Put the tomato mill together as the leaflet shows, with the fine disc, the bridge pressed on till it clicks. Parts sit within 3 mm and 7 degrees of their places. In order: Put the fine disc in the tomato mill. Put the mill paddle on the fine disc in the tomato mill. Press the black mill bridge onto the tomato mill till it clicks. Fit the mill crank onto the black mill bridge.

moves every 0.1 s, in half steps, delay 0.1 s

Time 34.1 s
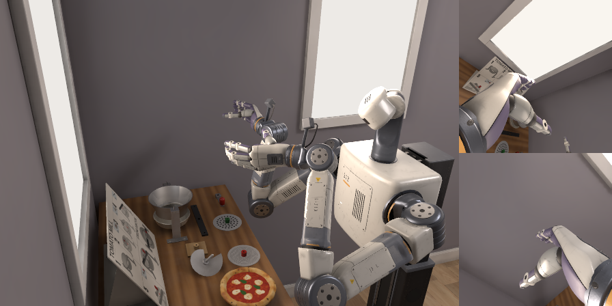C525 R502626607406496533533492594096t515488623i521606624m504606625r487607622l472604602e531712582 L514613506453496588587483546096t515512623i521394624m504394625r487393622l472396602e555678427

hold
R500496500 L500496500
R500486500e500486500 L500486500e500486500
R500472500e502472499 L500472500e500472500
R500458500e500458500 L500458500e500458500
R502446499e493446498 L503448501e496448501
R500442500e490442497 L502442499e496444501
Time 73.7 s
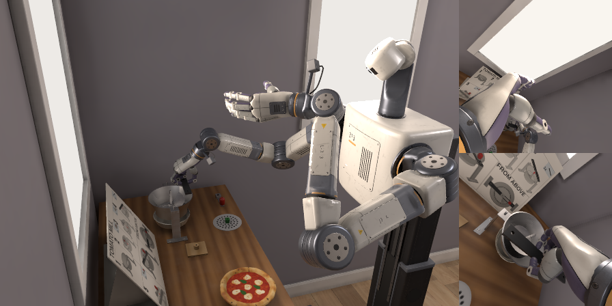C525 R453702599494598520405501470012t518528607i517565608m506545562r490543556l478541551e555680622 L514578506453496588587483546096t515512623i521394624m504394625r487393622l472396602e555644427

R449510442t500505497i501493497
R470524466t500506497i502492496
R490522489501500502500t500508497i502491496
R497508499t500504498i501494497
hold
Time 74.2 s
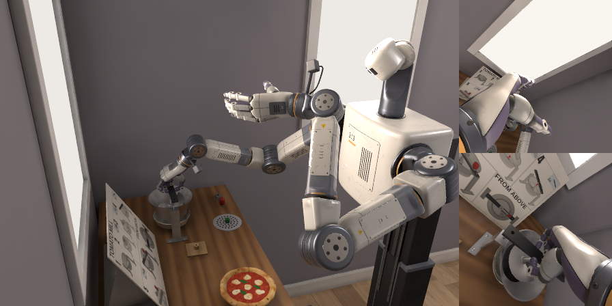C525 R444705589494598521405501470012t518528607i518565608m506545562r490543556l478541551e544680611 L514578506453496588587483546096t515512623i521394624m504394625r487393622l472396602e555644427

hold
R499500498
hold
hold
R499502498501498502500
R499506496501496504500
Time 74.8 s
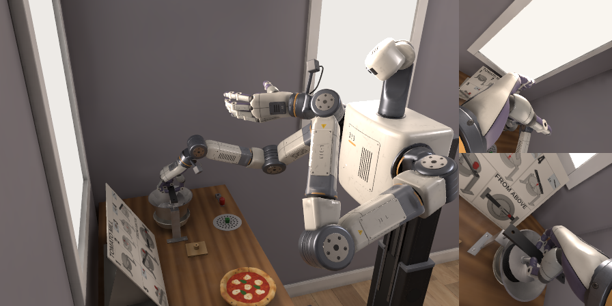C525 R444705589494598521405500470012t518528607i517565608m506545562r490543556l478541551e545680611 L514578506453496588587483546096t515512623i521394624m504394625r487393622l472396602e555644427

R500510496
R501512497
R500512500
R500512500
R499510503
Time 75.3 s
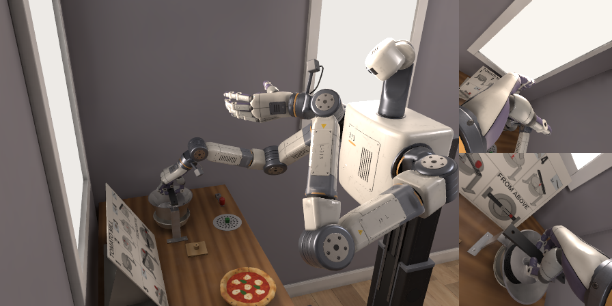C525 R444707588492597521405499469012t518528607i517565608m506545562r490543556l478541551e545681611 L514578506453496588587483546096t515512623i521394624m504394625r487393622l472396602e555644427

R497510503
R497510503
R498512501
R500512500
R501512502
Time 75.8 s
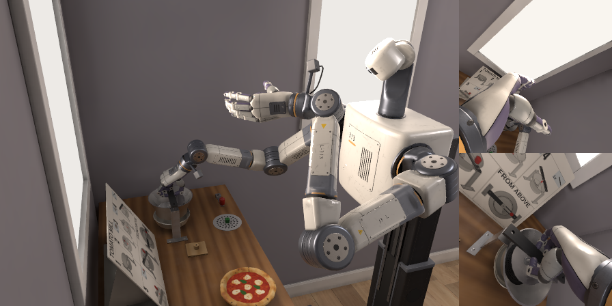C525 R443710589492597521405499469012t518528607i517565608m506545562r490543556l478541551e546681610 L514578506453496588587483546096t515512623i521394624m504394625r487393622l472396602e555644427

R500514500t499504498
R500518500t499506498i501492497
R500512500t499504498i501494497
R500508500
Ri501494497
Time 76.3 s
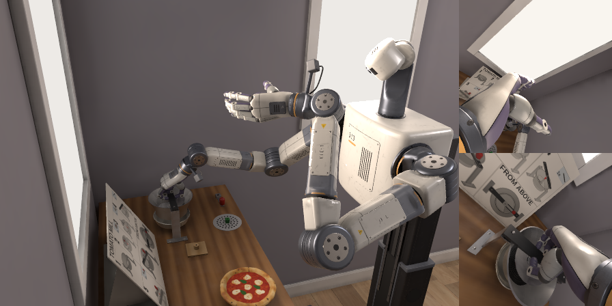C525 R443713589492597521405499469012t517528606i517565608m506545562r490543556l478541551e547682610 L514578506453496588587483546096t515512623i521394624m504394625r487393622l472396602e555644427

hold
hold
R500506500
R500510500t500507497i502491496m500500501r500500501
R500516500t501511496i503487494
R500524500t501515494i503484492
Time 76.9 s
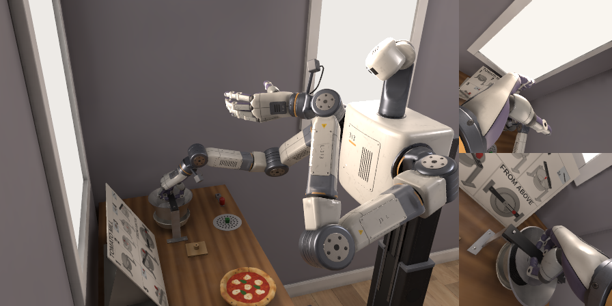C525 R443714589491597521405499469012t517528606i517565607m506545562r490543556l478541551e547682610 L514578506453496588587483546096t515512623i521394624m504394625r487393622l472396602e555644427

R500530500501498497500t501517493i503482490
R500534500t501519492i503480489r500500499
R500536500t502520491i504479489
R500538500m500500499
R499538498
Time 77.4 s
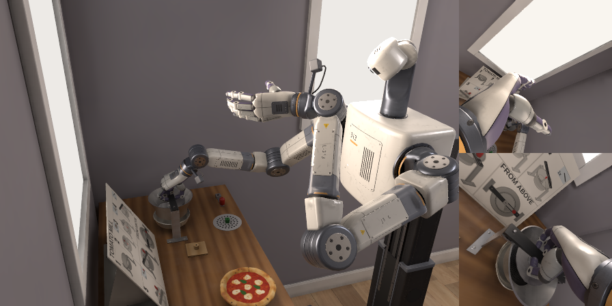C525 R443714589490597522405498468012t517528605i519565607m506545563r490543556l478541551e547682610 L515578505453496588587483546096t515512623i521394624m504394625r487393622l472396602e555644427

Rt502520492
hold
hold
R499526498t502518493i502481490
R499516498t502517494i502482491
R499506496t501516494
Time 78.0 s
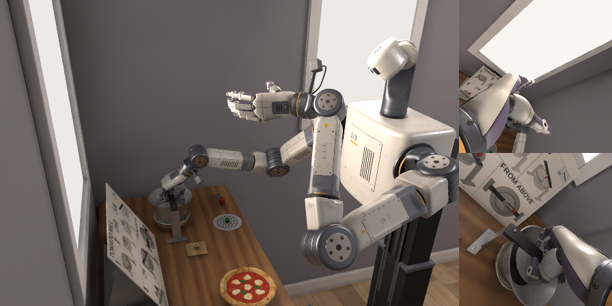C525 R443714589491597522405498469011t518529605i524565607m506545562r490543556l478541551e547682610 L515578506453496588587483546096t515512623i521394624m504394625r487393622l472396602e555644427

R500498496i497484492
R498492501t503515495
R496490501
R496490501t503513495i503485492
Rt503514494i503484491
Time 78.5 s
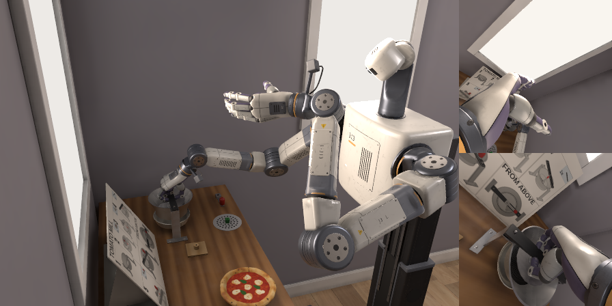C525 R443714588493597522405501468011t516529606i518565608m506545562r490543556l478541551e546682610 L514578506453496588587483546096t515512623i521394624m504394625r487393622l472396602e555644427

R498490501
hold
Rt502514493
R498494501t501508497i501492496
R500498500500500500500t500500499i500499500
R500500500t500498500i500502500
R500498500502498499500t500495500i500504499
R500494500t499491500i499511499m500499503r500499502l500499501
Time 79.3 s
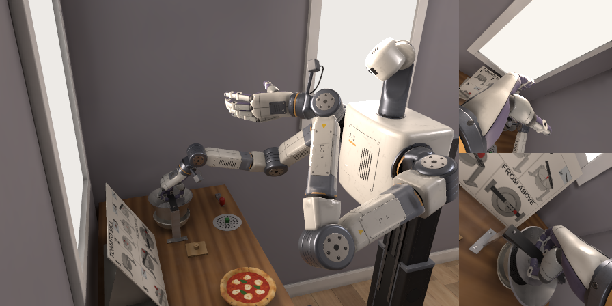C525 R443714588493597522405501468013t516527606i518566609m506545562r490543556l478541551e546682610 L514578506453496588587483546096t515512623i521394624m504394625r487393622l472396602e555643427

R500480500t499490501i498511499m500499506r500500504l501497503
R500464500t500495500i498506499r500499504l500498505
R500446500m500500506r500498507
R500440500i500498500m500500506r500498505l500500502
R500446500r500499504l500501503
